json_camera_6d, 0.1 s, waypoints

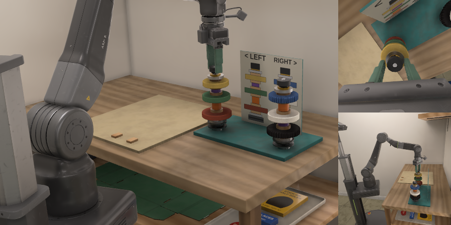R 135 -134 1655, 6 94 32, 32 29 -90, 44. Base. Camera 617, -6 -95 -32
{"arm": {"position": [0.135, -0.134, 1.655], "rotation": [0.945, -0.160, 0.284, 0.320, 0.288, -0.903], "gripper": 0.044}, "base": [0.000, 0.000, 0.000]}

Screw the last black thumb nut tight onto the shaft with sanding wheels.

{"arm": {"position": [0.134, -0.134, 1.655], "rotation": [0.849, -0.218, 0.482, 0.525, 0.244, -0.815], "gripper": 0.025}, "base": [0.000, 0.000, 0.001]}
